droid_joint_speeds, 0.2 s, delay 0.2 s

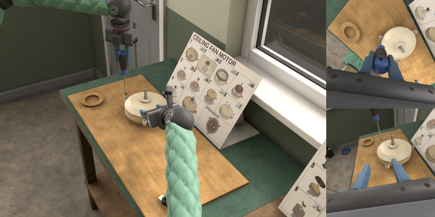R joints 78 48 -69 111 -58 46 -39, 736 -25 163, 2 91 -41, 100 -3 0, 52. L joints 126 44 -111 102 -65 90 90, 750 221 243, 0 0 -100, 60 -80 0, 32. Torso joints 456. Base. Camera 259 -941 936, 40 70 -60, 87 -50 0

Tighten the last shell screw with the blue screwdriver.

[0.00, 0.00, 0.00, 0.00, 0.00, 0.00, 0.00, 0.53, 0.12, -0.05, -0.18, -0.02, 0.09, -0.09, 1.28, 0.79, -0.001, 0.000, 0.000, 0.00]
